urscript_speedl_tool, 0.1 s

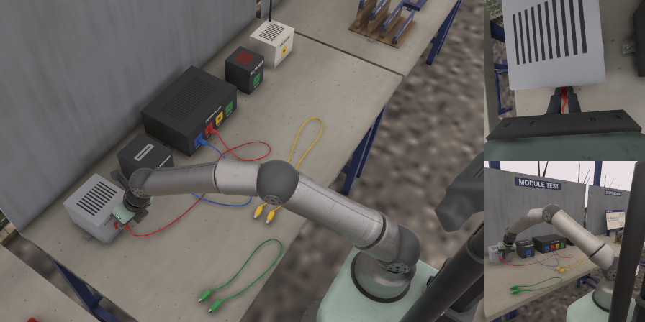R -336 1162 664, -42 91 1, 55 25 80, 12. Camera 1217, 0 79 61, 100 -1 0

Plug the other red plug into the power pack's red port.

speedl(in_tool([0.007, 0.001, 0.002, 0.00, 0.00, 0.00]), a=5)
rq_move(193)
